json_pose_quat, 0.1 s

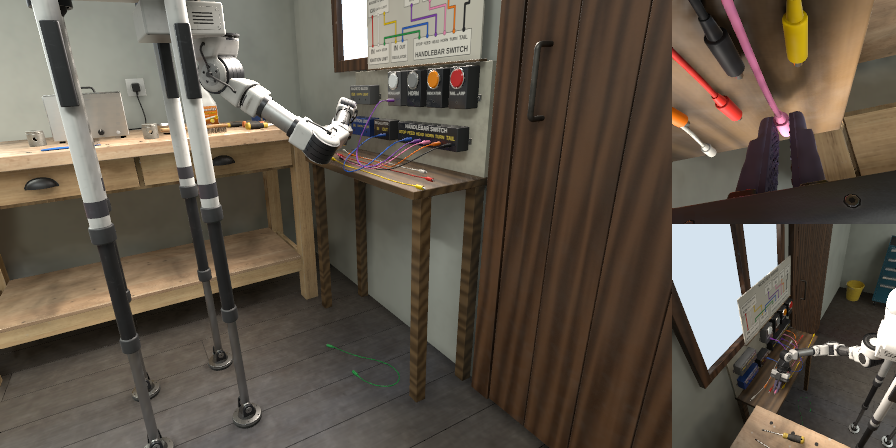R 710 198 796, 4 65 -76, -100 6 0, 11. Base. Camera -113 -1271 1061, 46 82 -33, 86 -50 -5
{"arm": {"position": [0.710, 0.198, 0.796], "rotation": [0.252, -0.645, 0.682, 0.236], "gripper": 0.011}, "base": [0.000, 0.000, 0.000]}

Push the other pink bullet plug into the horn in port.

{"arm": {"position": [0.694, 0.179, 0.834], "rotation": [0.258, -0.632, 0.692, 0.235], "gripper": 0.000}}
